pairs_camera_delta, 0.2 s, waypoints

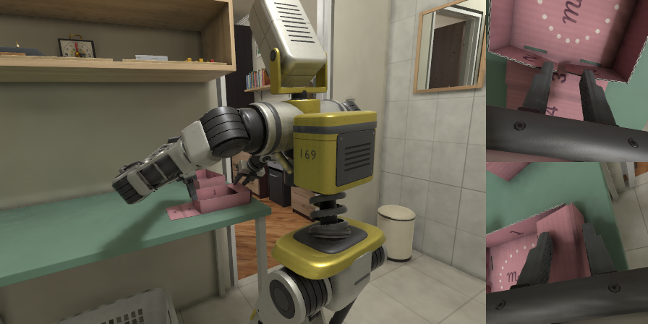R -14 91 1083, -47 61 64, 87 19 46, 34. L -195 131 967, 21 94 28, 44 16 -88, 31. Base. Camera 372, -5 -98 -20

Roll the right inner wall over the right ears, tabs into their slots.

R: position x=-6 y=+9 z=+0 rotation rx=+3.2 ry=+1.6 rz=-6.4 grip=-5 | L: position x=+1 y=+10 z=+2 rotation rx=+0.0 ry=-0.1 rz=+0.3 grip=+1 | base forward=+0 left=+0 turn_left=+0.0
